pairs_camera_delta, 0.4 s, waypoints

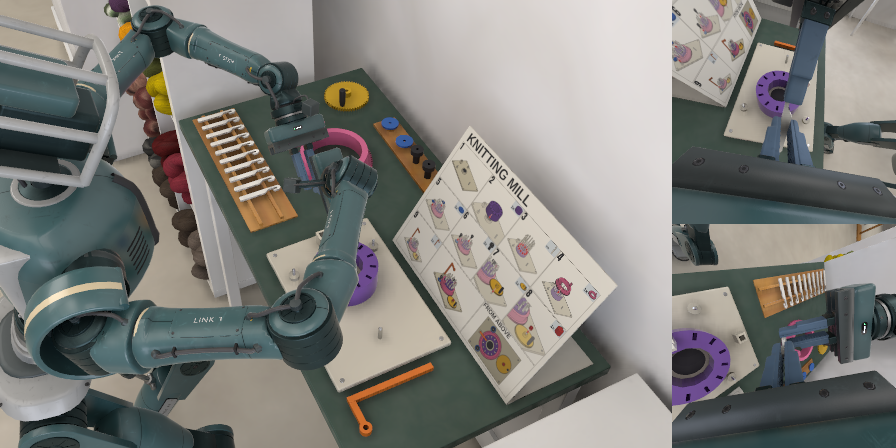R -32 -74 1325, -29 -1 96, -30 -95 -11, 4. L -47 -81 1371, 30 95 10, -91 32 -28, 11. Base. Camera 1143, 0 -67 -74

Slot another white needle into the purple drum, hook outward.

R: position x=+0 y=+0 z=+0 rotation rx=-0.3 ry=+0.0 rz=-0.1 grip=-4 | L: position x=+0 y=-1 z=+0 rotation rx=+0.0 ry=-0.1 rz=-0.1 grip=+15 | base forward=+0 left=+0 turn_left=+0.0
